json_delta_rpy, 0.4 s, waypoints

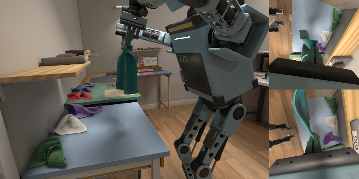R 452 -80 1173, 23 30 -93, 97 -1 24, 3. L 455 86 1188, 30 -12 -95, 95 1 30, 2. Base. Camera 570 818 1162, -18 -95 -25, -98 19 -5

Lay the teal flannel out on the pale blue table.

{"right": {"position": {"x": -1.6, "y": -5.5, "z": 7.3}, "rotation": {"roll": -4.6, "pitch": -1.4, "yaw": -0.8}, "grip": 0.05}, "left": {"position": {"x": -4.1, "y": -6.0, "z": -8.4}, "rotation": {"roll": 0.8, "pitch": 2.1, "yaw": 0.0}, "grip": 0.00}}
